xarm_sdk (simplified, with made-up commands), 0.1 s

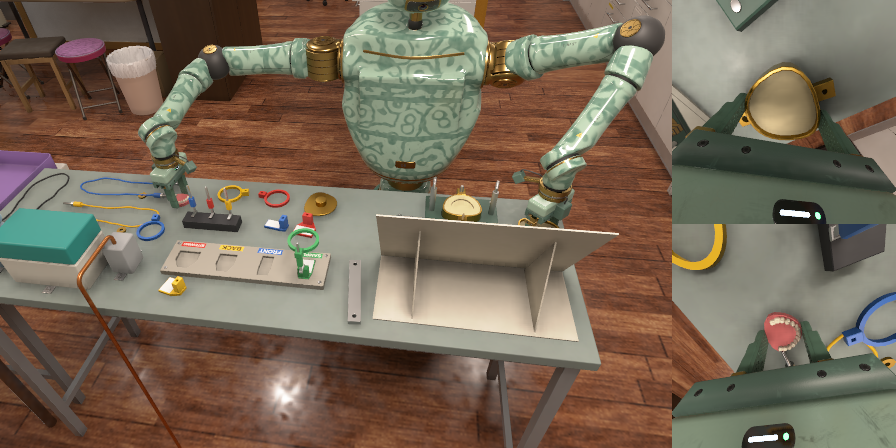R 382 -620 16, -1 0 -100, 99 -12 -1, 47. L 414 346 22, 0 0 -100, -72 70 0, 96. Base. Camera 1342 30 855, -72 -15 -67, -17 98 -4
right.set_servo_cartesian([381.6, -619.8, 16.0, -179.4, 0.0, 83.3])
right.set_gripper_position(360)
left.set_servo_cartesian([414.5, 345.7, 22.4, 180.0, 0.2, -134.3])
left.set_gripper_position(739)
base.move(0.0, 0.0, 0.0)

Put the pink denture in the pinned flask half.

right.set_servo_cartesian([381.7, -618.3, 32.5, -179.5, 0.0, 83.3])
right.set_gripper_position(330)
left.set_servo_cartesian([413.8, 345.5, 34.9, 180.0, 0.2, -134.3])
left.set_gripper_position(658)
